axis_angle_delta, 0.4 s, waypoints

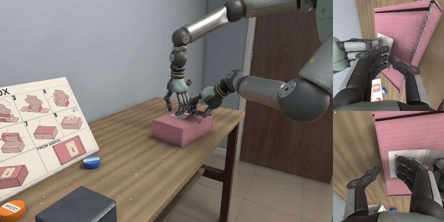R 629 -156 99, 4 -1 -100, -89 45 -4, 40, tips 0 -29 145, 23 27 146, 0 28 146, -23 28 147. L 538 -112 115, 67 -32 -67, -61 28 -75, 0, tips 0 8 144, 23 -7 146, 0 -7 147, -23 -7 146. Base. Camera 420 866 423, 23 -93 -30, -97 -24 2

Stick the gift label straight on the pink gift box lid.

right position: -0.3 0.1 -0.8; rotation: -0.79 -0.31 0.53 0.2; gripper: 4.4; thumb: 0.0 0.0 0.0; index: 0.0 0.6 0.1; middle: 0.0 0.4 0.1; ring: 0.0 0.4 0.1
left position: 0.1 0.0 0.0; rotation: -0.46 0.85 -0.27 0.1; thumb: 0.0 -0.1 0.0; index: 0.0 0.1 0.0; middle: 0.0 0.3 -0.1; ring: 0.0 0.0 0.0
base: 0.0 0.0 0.0
